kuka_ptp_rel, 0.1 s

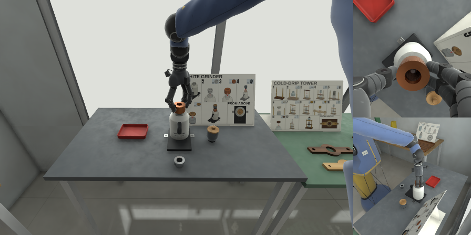R joints 136 23 -145 96 -53 38 -145, 832 -230 189, 0 0 -100, 49 -87 0, 49, tips 0 -36 176, 15 35 178, -15 35 178. Torso joints 507. Base. Camera 143 -28 583, 81 -22 -54, -27 -96 0

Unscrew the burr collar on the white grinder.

PTP_REL {A1 -0.65, A2 0.62, A3 1.45, A4 -0.25, A5 -1.83, A6 -0.56, A7 1.87}
GRIP(52.1)
SET_thumb({thumb_x 0.0, thumb_y -1.6, thumb_z 0.2})
SET_index({index_x 0.0, index_y 1.5, index_z 0.2})
SET_middle({middle_x 0.0, middle_y 1.5, middle_z 0.2})
SET_torso({t1 -0.9})
